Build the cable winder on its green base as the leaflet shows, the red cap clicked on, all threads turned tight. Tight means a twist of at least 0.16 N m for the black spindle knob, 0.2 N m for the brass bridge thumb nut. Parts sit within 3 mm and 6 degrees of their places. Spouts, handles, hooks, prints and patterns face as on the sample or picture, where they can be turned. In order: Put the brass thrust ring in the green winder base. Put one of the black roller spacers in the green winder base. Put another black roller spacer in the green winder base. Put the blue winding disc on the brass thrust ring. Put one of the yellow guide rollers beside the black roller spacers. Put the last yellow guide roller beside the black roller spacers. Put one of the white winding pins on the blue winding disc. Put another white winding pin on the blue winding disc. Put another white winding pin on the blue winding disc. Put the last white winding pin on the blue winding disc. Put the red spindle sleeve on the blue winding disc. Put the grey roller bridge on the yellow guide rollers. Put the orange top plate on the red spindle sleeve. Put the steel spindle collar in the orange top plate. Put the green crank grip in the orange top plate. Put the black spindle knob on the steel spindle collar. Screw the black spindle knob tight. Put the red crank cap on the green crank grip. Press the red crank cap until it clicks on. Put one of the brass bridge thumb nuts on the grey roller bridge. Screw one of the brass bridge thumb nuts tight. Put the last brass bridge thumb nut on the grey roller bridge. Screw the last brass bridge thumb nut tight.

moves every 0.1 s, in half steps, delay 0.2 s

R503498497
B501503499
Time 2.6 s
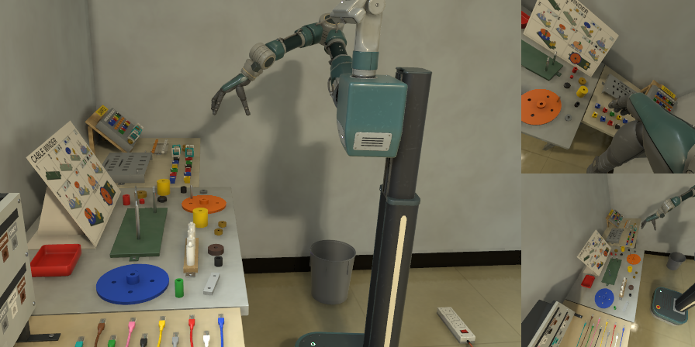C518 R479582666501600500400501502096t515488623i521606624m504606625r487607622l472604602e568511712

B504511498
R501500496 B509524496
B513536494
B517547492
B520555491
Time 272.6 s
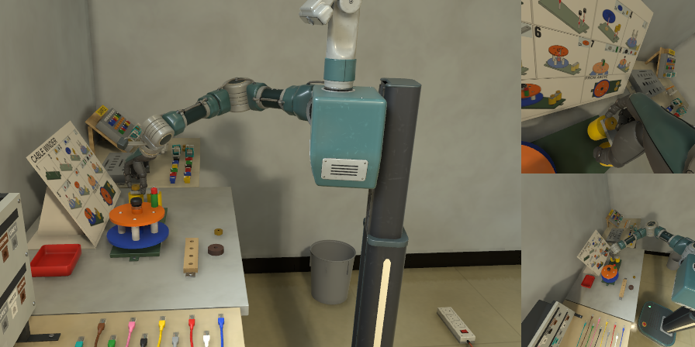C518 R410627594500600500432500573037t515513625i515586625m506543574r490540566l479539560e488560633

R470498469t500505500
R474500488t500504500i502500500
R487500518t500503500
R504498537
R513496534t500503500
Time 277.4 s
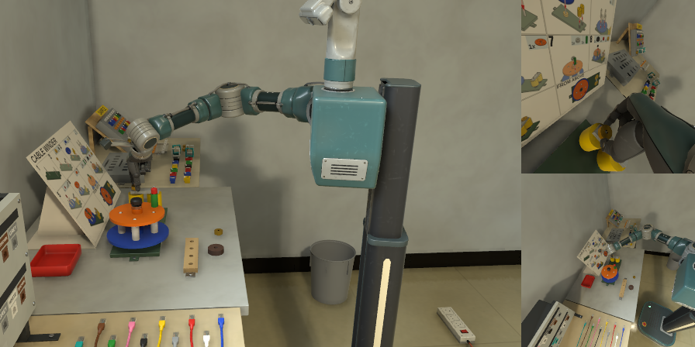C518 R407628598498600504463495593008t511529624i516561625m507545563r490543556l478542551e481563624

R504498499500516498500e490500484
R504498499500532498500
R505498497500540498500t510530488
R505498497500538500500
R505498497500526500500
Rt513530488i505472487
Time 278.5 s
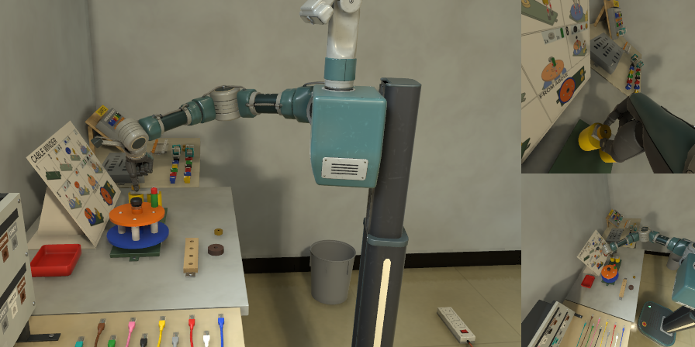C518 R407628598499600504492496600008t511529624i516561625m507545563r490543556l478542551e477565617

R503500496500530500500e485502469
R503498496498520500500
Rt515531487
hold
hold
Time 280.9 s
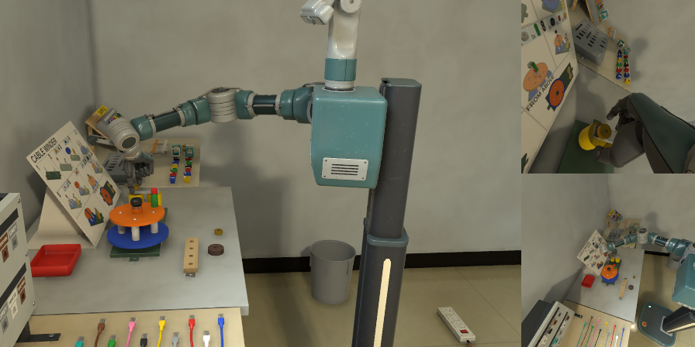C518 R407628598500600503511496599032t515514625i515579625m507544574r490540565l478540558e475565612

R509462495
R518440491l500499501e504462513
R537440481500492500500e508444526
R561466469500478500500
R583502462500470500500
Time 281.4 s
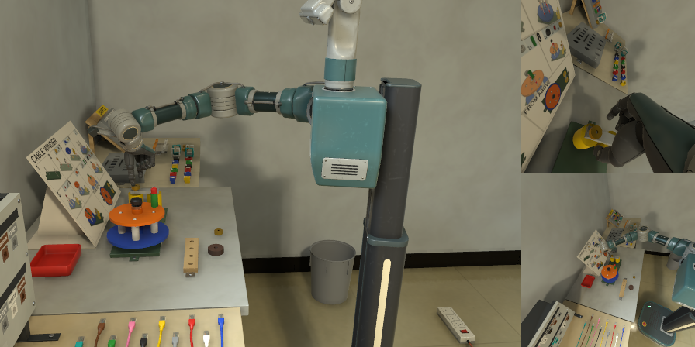C518 R410618596500600504510497599032t515515625i515579625m507544574r490540566l479539559e476558616

R594528458498468500500
R596538456498468500500
R598542454498468498500
R598540456498470498500
R598540456498470498500
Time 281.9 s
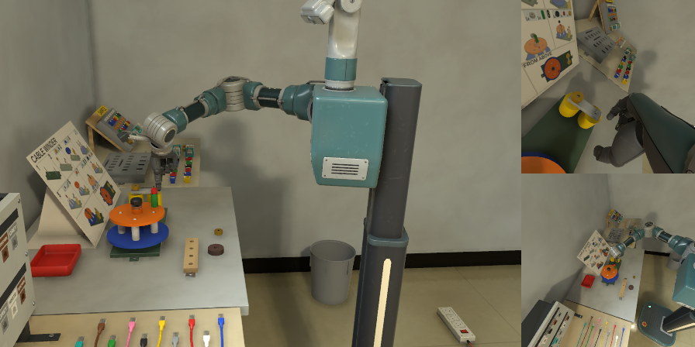C518 R433623587499600502482497598032t515515625i515579625m507544574r490540566l478539560e483560627

R596540456498470498500
R596542456500470498500e489458490
R596540454500470500500e482454483
R596538456500470500500
R594540458498470498500
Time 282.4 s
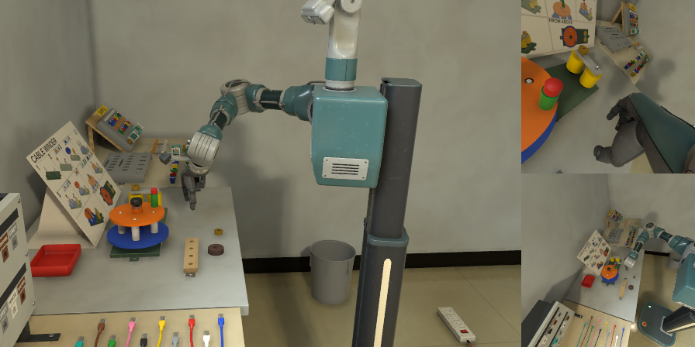C518 R456634576499600502457498590032t515515625i515579625m507544574r490540566l478539560e484557627

R582538464498472498500
R563534471498478498500
R535532481e493522483
R513522492
R505512497500500500500
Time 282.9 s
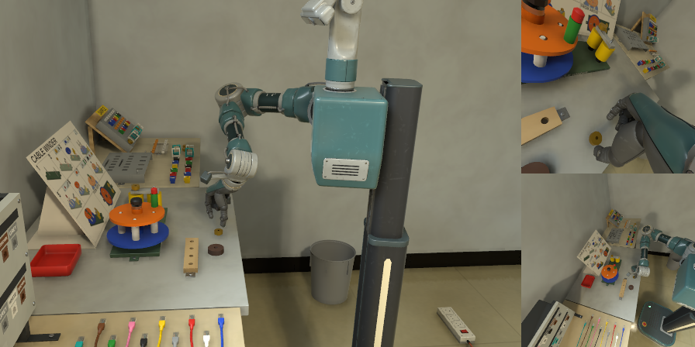C518 R474643569500600500440500580032t515515625i515579625m507544574r490540566l478539560e481566624

R502502498
hold
hold
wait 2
R500500498
hold
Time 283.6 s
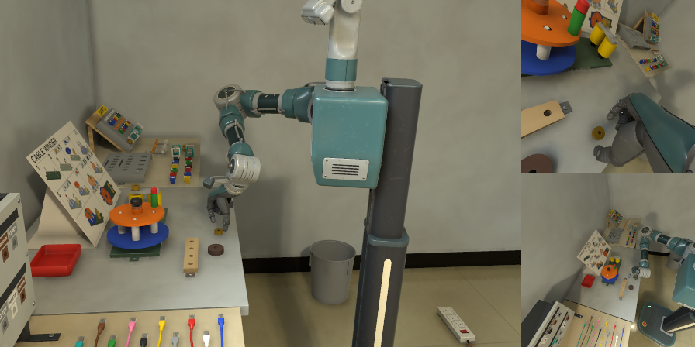C518 R474644568500600500440500580032t515515625i515579625m507544574r490540566l478539560e481566623

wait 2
R500512500t500505500i500495501
R500524502
R500532502t500505500i500495500
R502528500t500505500i500493500
R502518498t500505500i500493500
Rt500505500i500494500
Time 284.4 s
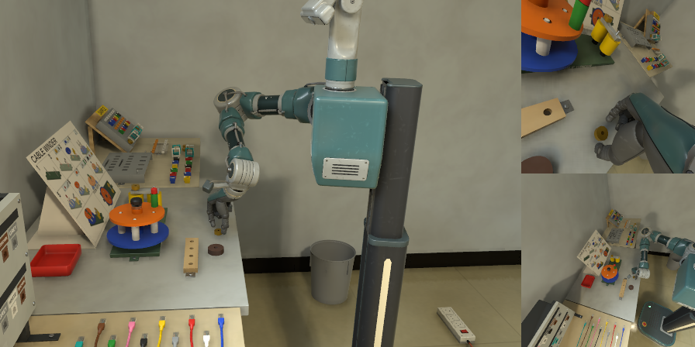C518 R474649569500600500440500580024t515519625i515574626m507544574r490540566l478539560e482570623

Rt500505500i500493500
Rt500505499i500492499
Rt500506499i501492499
Rt500505500i501492500
Rt500499500i500498500
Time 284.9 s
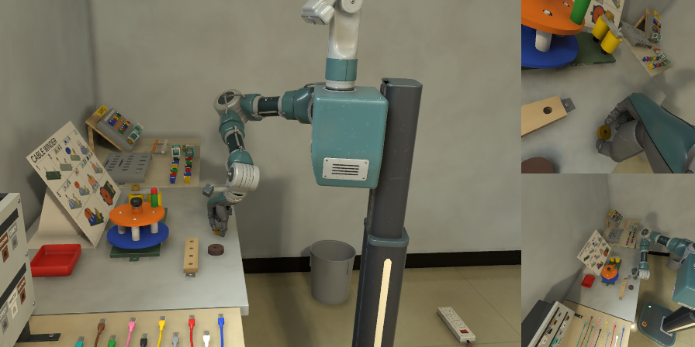C518 R474650569500600500440500580012t515527624i515565626m507544574r490540566l478539560e482570623

Rt500504499i501493498m500500499r500500499l500500499
Rt501510497i502488496m500500497r500500497l501500497
Rt501515496i502486495
Rm500500497r500500497l501501497
R498498500t501515496i502486496m500500497r500500497l501501497
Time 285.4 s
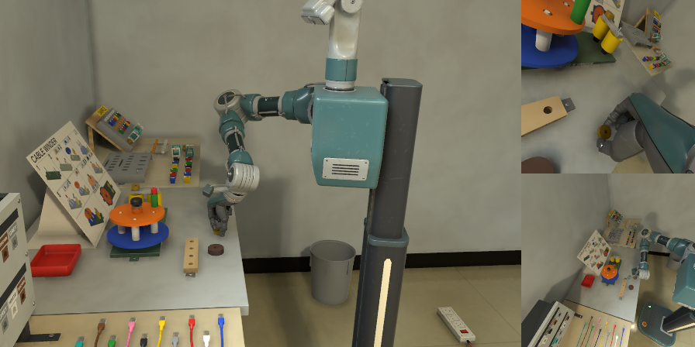C518 R474650569500600500440500580010t515528624i515562625m507544572r490540564l479539558e482570623

R489490506m500500497
R469476517t502515496m500500497r500500497l500500498
R447462530m500500497r500500497l500500498e517448535
R429450540e522438538
R420442546m500500497r500501497l500501498e528438541
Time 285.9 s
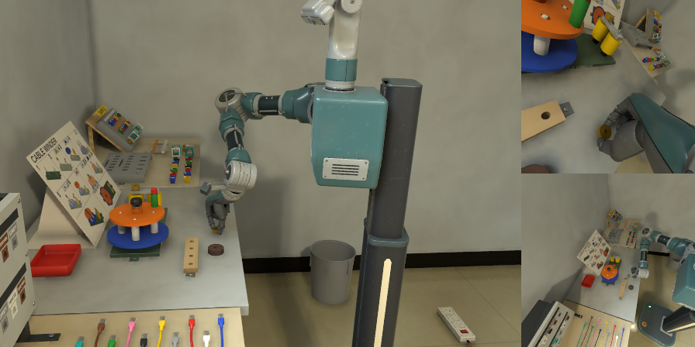C518 R470648571500600500440500580009t515528624i515562626m507544568r490540560l479540554e483565627

R416438548e532448539
R413438549m500500497e533452537
R413440549e528458529
R413440549m500501498r499501499l500501499e523462522
R414440547e518468515
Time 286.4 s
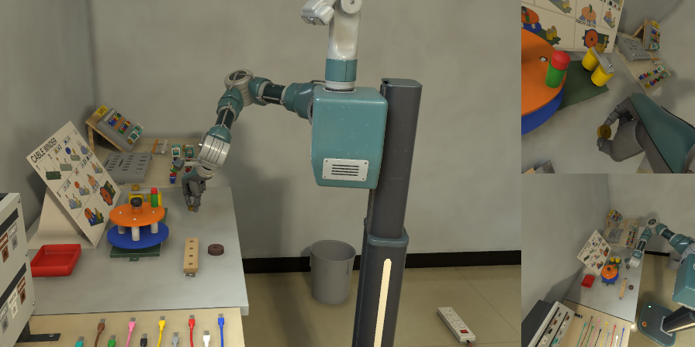C518 R449634584501600500440500580009t515528624i515562626m507544564r490541557l479541552e490552635

R415440550e515472510
R418450546r500502499e508478503
R424466545500500502500
R442492534
R469514517
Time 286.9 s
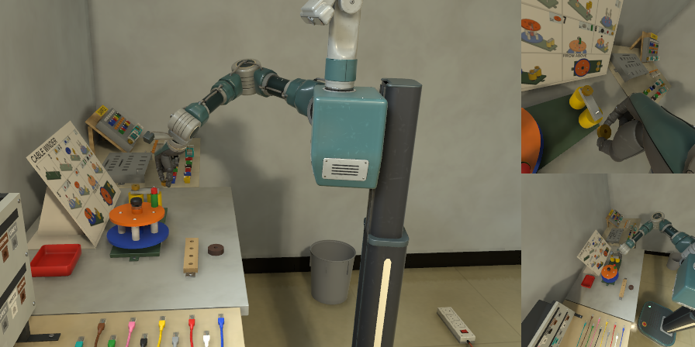C518 R427620596501600500440500580010t515528624i515562626m507545562r490543556l478542551e493545637

R491520503
R501514496
hold
hold
R502498498
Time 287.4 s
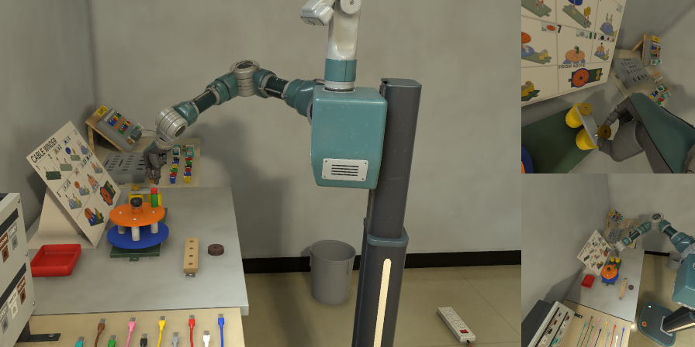C518 R421623600500600500440500580010t515528624i515562626m507545562r490543556l478542551e492547636

hold
hold
hold
R504496499
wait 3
R500506498
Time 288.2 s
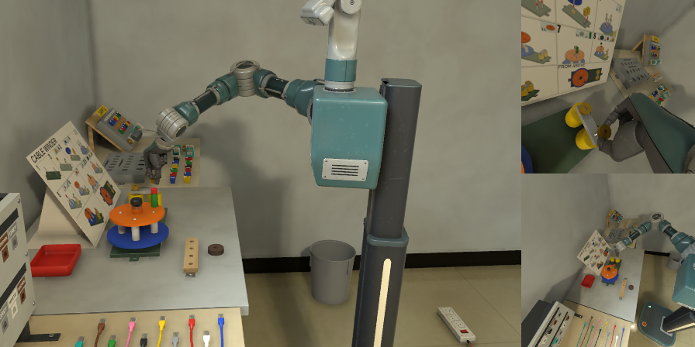C518 R422623600500600500440500580010t515528624i515562626m507545562r490543556l478542551e492547636

R498512498
R500518498
R500518498
R502516498
R503510496
hold
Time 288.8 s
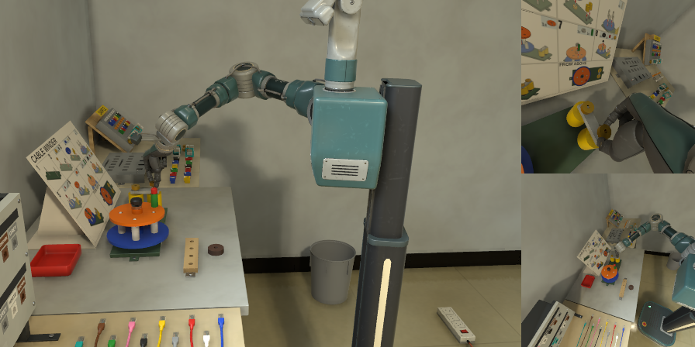C518 R421627600500600500440500580010t515528624i515562626m507545562r490543556l478542551e491549636

hold
Rt501507498i501493498
Rt500499500i500499500
R502500498i500501500
Rt500498500i500501500
Rt500498500i500502500
Rt500497500i500503500
Rt500492500i500510499m500499504r500498504l500499503
Rt500488500i500514499
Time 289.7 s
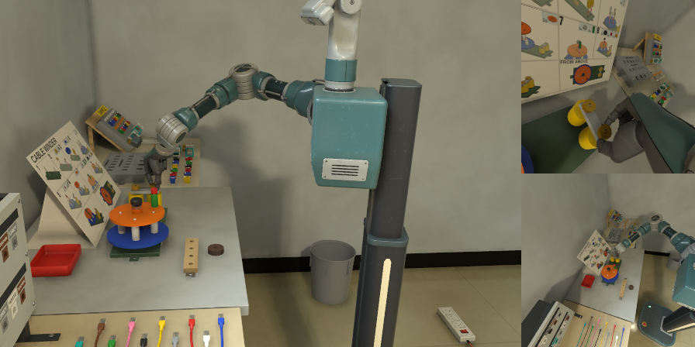C518 R421627600500600500440500580015t515525624i515565626m507545562r490543556l478542551e491550636

Rt500488500i500514500m499500506r500498507l501498506
Rt500493500m499500506r500500504
Rm499500506r500500504l500500503
Rm500499505r500500502l500500502
Rr500500502l500500502
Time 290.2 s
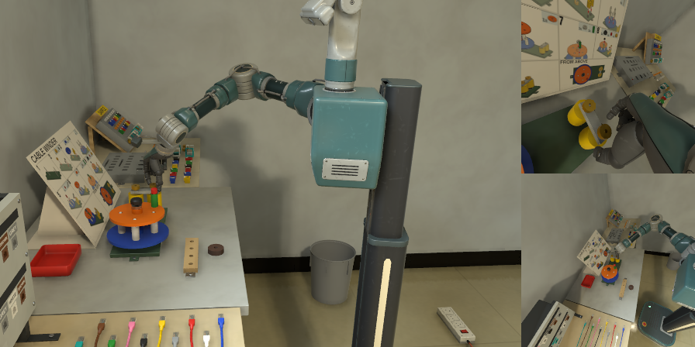C518 R421627600500600500440500580035t515512624i515581626m506544571r490541563l479539557e491550636

Rr500500502
Rm500500501
Rr500499501l501500501
R503498496r500499501
R505498493
R508498489
R510498485
R510498485
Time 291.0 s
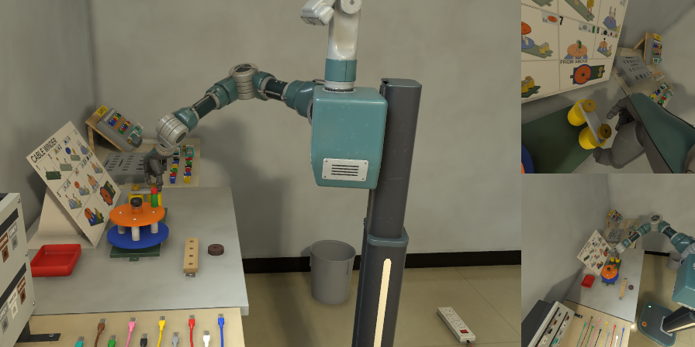C518 R422627599500600500440500580035t515512624i515581626m506543574r490540566l479539560e491550636

R513500484e497492495
R510500485e497492495
R510498487e498496498
R519498493
R539498498
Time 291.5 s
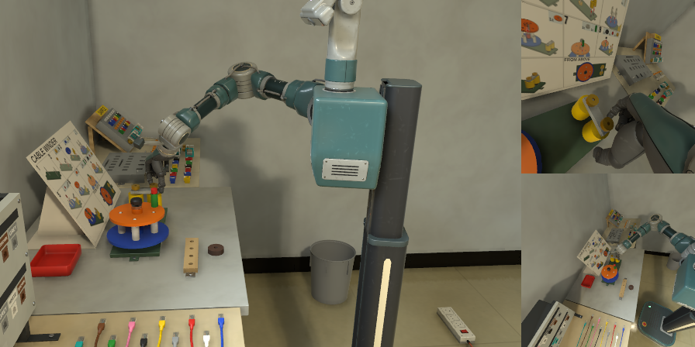C518 R424627596500600500440500580035t515512624i515582626m506543574r490540566l479539560e490549635

R544496491i500497499
R534496475i500494499
R504498460i500495500
R474500456
R458500469
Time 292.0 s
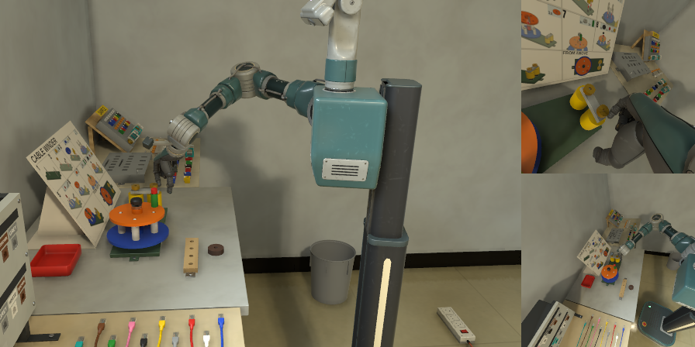C518 R431627593500600500440500580035t515512624i515581625m506543574r490540566l479539560e491549636

R453500493i502503500
R470502522i501505500e500498500
R500498538i500503500
R528496539i500503500
R548498528i498503500
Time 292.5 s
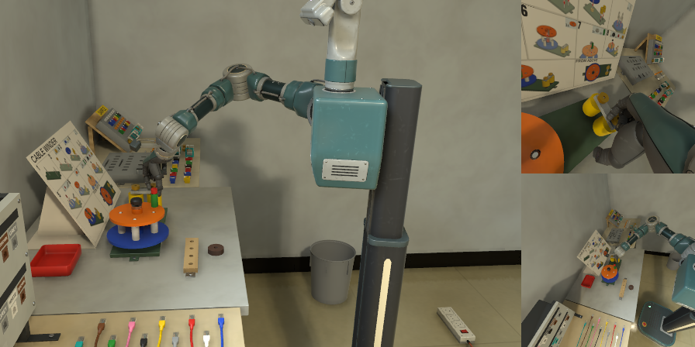C518 R422627591500600500440500580034t515512624i516579625m506543574r490540566l479539560e488549632

R553500508i498498500
R538500478i498493500
R504500460i499496500
R474502456e465498462
R458500469
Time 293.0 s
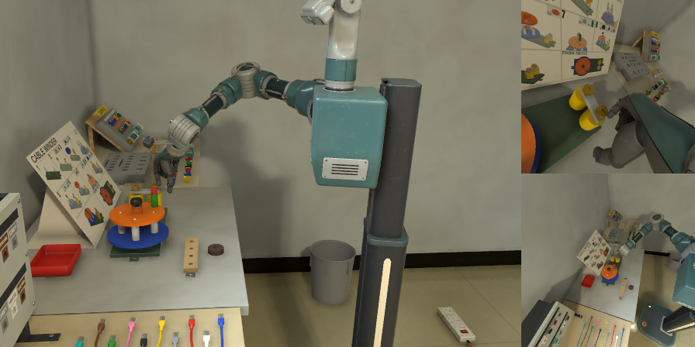C518 R431627594499600500440500580035t515512624i515582625m506543574r490540566l479539560e491549636

R451500490i502503501
R468502521i502506501
R500500540i501505500
R528496539
R548496528
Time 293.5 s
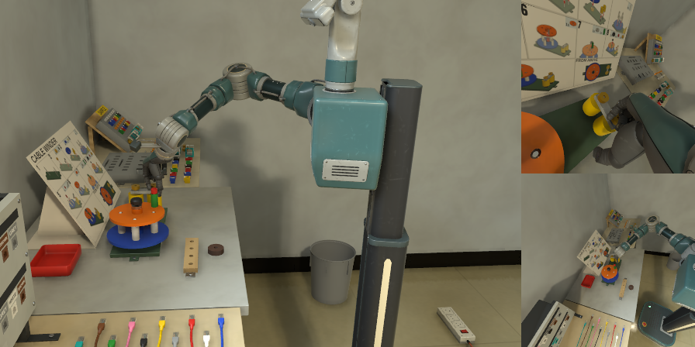C518 R422627591500600500440500580034t515512624i516580626m506543574r490540566l479539560e488549633

R550498504
R534500477i498493500
R502500460e477496476
R474500456
R458498469i501498500
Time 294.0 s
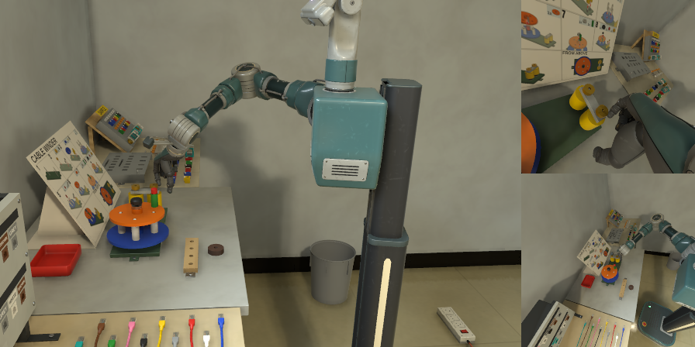C518 R431627594500600500440500580036t515512624i515583625m506543574r490540566l479539560e491549636

R449498488
R469502519i502506501
R498500540i501505501
R528496539
R548498530i498504500
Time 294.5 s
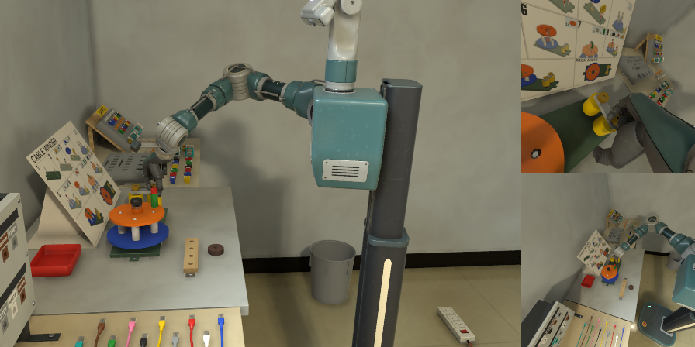C518 R423627591500600500440500580033t515512624i517579626m506543574r490540566l479539560e488549632

R552500506i498498499e519492519
R536498477i498493499e497492495
R504498458i499496500e477496476
R474500456e467508467
R458500471e472510471
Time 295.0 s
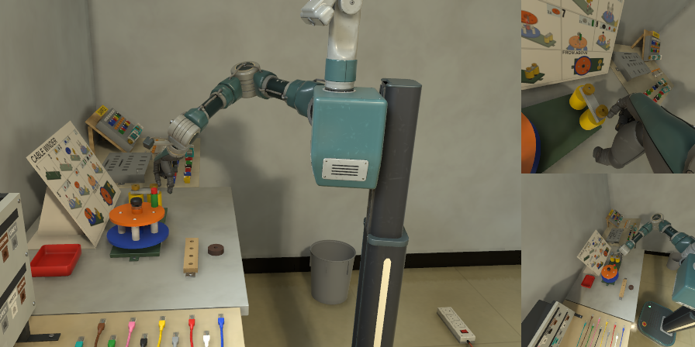C518 R431627592500600500440500580035t515512624i514582625m506543574r490540566l479539560e491548635

R451500492e483506481
R469502519i501505500e502504502
R498498540i501506500e521500523
R516496537i500503500e526496528
R518498525i499504500
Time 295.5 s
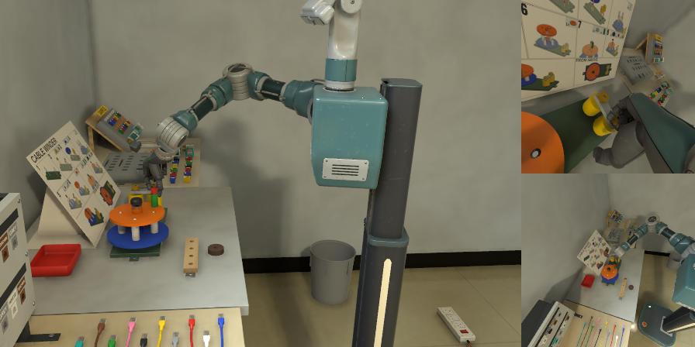C518 R422627590500600500440500580033t515512624i516578625m506543574r490540566l479539560e488549632

hold
Ri498497500
Ri498496500
Ri498495500
R510498500i499493500
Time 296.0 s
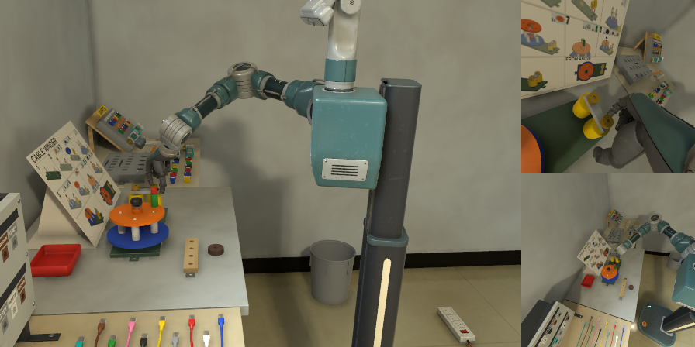C518 R425627595500600500440500580037t515512624i516586625m506543574r490540566l479539560e490549635

R530498503
R543500499i500492500
R536500479i500491499
R512498461i501492499
R480500457i501499500
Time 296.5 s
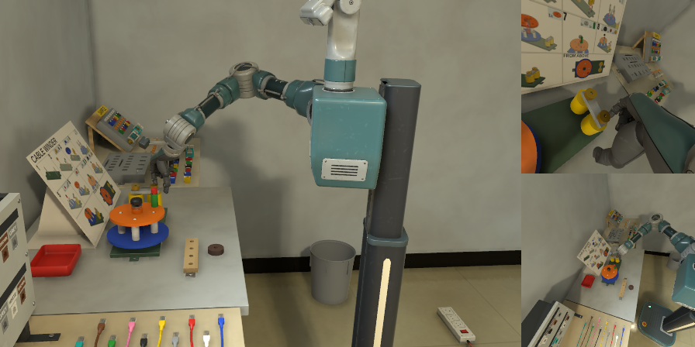C518 R430627596500600500440500580035t515512624i514581625m506543574r490540566l479539560e492549637

R462500468i501502501
R455500489i501504501
R467500515i501506501e497496495
R494500536i500504500
R522496540
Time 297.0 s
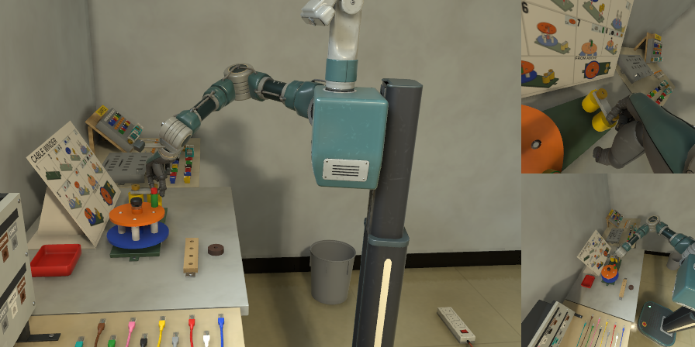C518 R423627589500600500440500580033t515512624i515578625m506543574r490540566l479539560e487550631

R544498531
R553500512i498499500
R541500482i498494500
R512498461i499494500
R481500455
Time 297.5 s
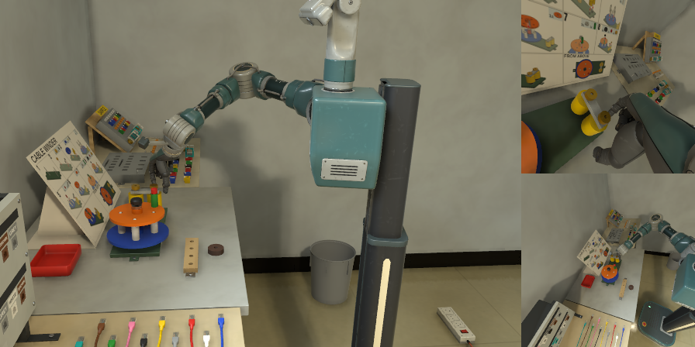C518 R430627595500600500440500580036t515512624i515583626m506543574r490540566l479539560e493549637

R461500466e467502465
R450498484e478496474
R462500512i501505500
R492500537i501505500
R524496540
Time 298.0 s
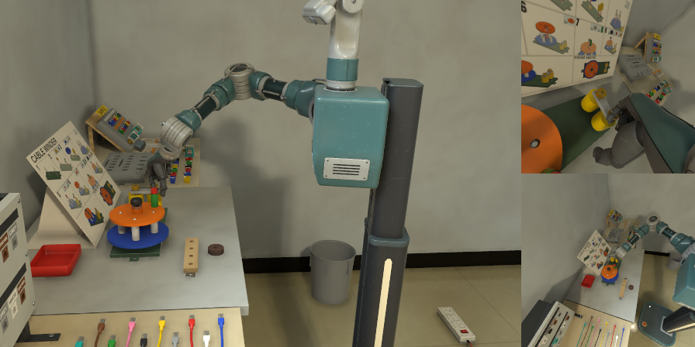C518 R423627589500600500440500580033t515512624i515578625m506543574r490540566l479539560e487549630

R546498529i500503500
R553500510i498499500
R539500482i498493500
R512498461i499494500
R481500455
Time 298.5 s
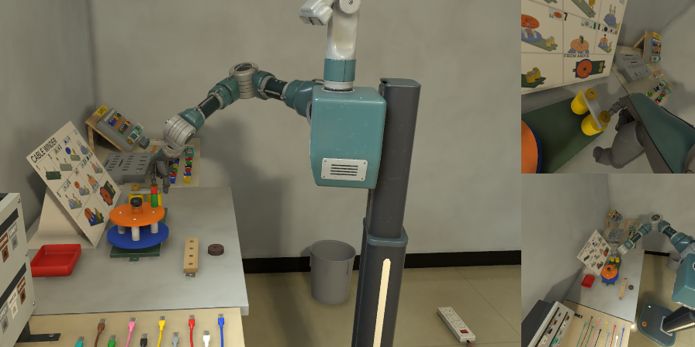C518 R430627596500600500440500580036t515512624i516585625m506543574r490540566l479539560e493549637

R461500466e467500465
R450498486e478498474
R461500514
R494500536i501504500
R520496540i501503500
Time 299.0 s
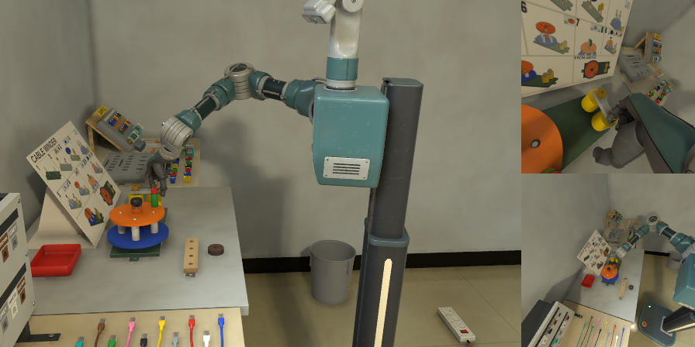C518 R423627589500600500440500580034t515512624i515579625m506543574r490540566l479539560e487549631

R532498529i500503500
R534500517
R533498497i498496500
R529498482i498494500
R527500472i499495500
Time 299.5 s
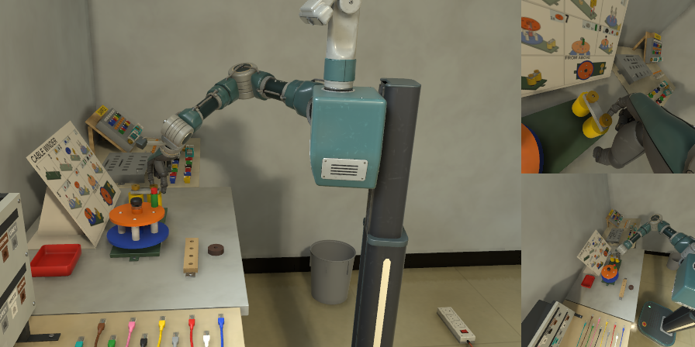C518 R427627596500600500440500580037t515512624i516586625m506543574r490540566l479539560e492549637

R520500465i500494500e488494486
R504500460i500496500
R485498463i501500500
R469498475
R463500492
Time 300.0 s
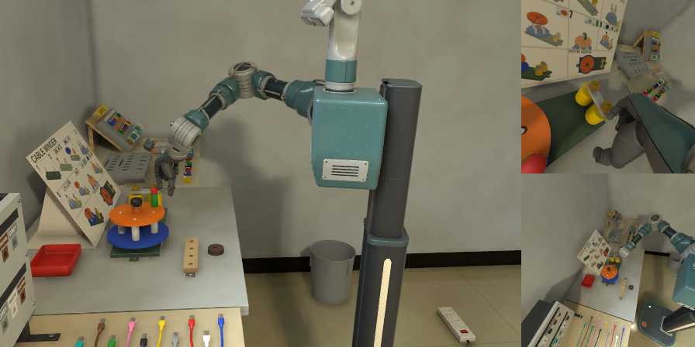C518 R431627589500600500440500580034t515512624i514579625m506543574r490540566l479539560e489549633

R466500511i500501500
R474498522
R487496528
R499498530
R510498528i499502500
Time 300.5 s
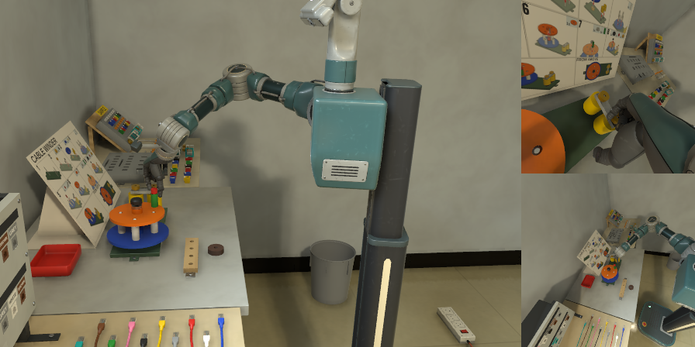C518 R423627590500600500440500580034t515512624i516580625m506543574r490540566l479539560e487550631

R517500523i498504500
R516500515
R512500504i498499500
Ri498497500
Ri499496500
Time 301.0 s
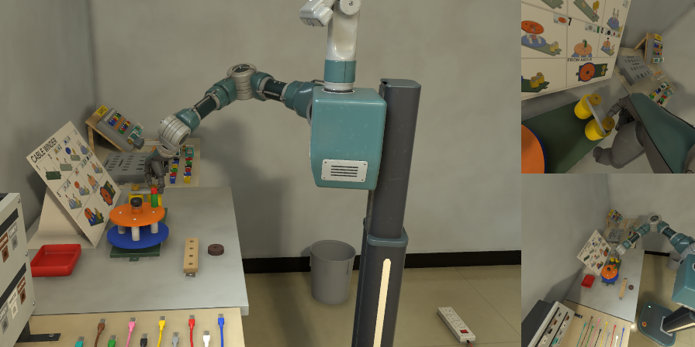C518 R424627595500600500440500580036t515512624i515585625m506543574r490540566l479539560e491550635

hold
Ri500494500
hold
R512498498i501493500
R522498501i501492500e507496507
R529498496i501491500e509496509
